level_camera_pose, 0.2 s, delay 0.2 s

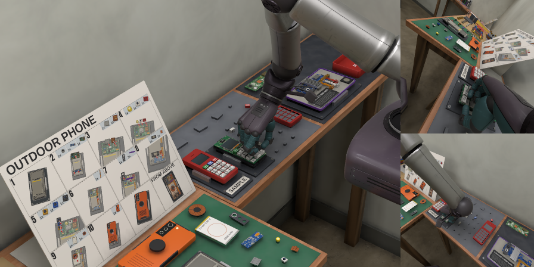R 126 1045 1377, -2 100 -1, -70 -3 -71, 9, tips 18 29 106, 18 61 104, 6 43 74, -10 40 66, -21 40 60. Base. Camera 1071, -1 58 81, 100 2 0
R531761594498600499430497429009t500500500i500500500m500500500r500500500l500500500 B500500500

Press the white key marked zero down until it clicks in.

R533766594500600500430500428014i497512511r500500499
